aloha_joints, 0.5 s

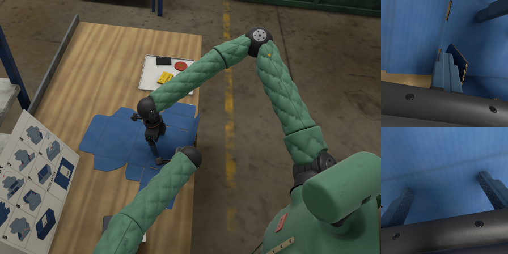R joints -55 133 46 110 116 -77 41, 689 -287 877, -21 -3 -98, 13 -99 0, 100. L joints 108 18 -102 124 75 -64 123, 585 -169 914, 35 -30 -89, 13 -92 36, 0. Torso joints 512. Base. Camera 396 520 2019, 13 -63 -76, -95 -31 10
[1.891, 0.318, -1.776, 2.158, 1.304, -1.126, 2.146, 0.00, -0.955, 2.322, 0.810, 1.925, 2.023, -1.341, 0.708, 0.91, 0.512, 0.000, 0.000, 0.000]

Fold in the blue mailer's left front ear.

[1.864, 0.183, -1.758, 2.080, 1.343, -1.146, 2.175, 0.00, -0.962, 2.323, 0.806, 1.927, 2.023, -1.340, 0.707, 0.91, 0.511, 0.000, 0.000, 0.000]
